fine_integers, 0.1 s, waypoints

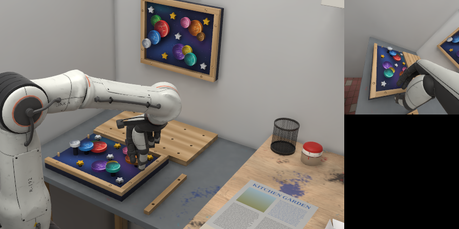R 501 33 105, 0 1 -100, 58 82 0, 23, tips 21 44 177, 33 88 179, 9 89 178, -14 57 94, -30 55 85. Base. Camera -470 -688 886, 75 47 -46, 55 -84 3
50084,3292,10531,-9532,-29874,-64,2289,2107,4420,17680,3317,8822,17853,898,8856,17802,-1364,5690,9364,-2989,5546,8451,0,0,0

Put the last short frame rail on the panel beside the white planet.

52015,-789,10483,-5850,-30721,10,2360,2097,4430,17680,3318,8816,17855,896,8926,17808,-1370,5703,9411,-2952,5545,8450,-12,-6,3
